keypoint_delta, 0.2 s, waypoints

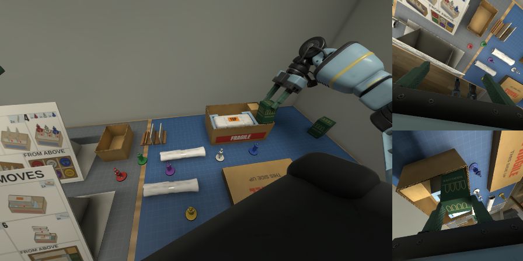R 317 316 472, -45 86 -22, 13 -18 -98, 53. L -379 78 191, 0 100 0, 90 0 44, 110. Base. Head -26 46. Camera 505, 0 72 70, 100 0 0

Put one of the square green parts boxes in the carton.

R501523500501499495499501505 B500500500
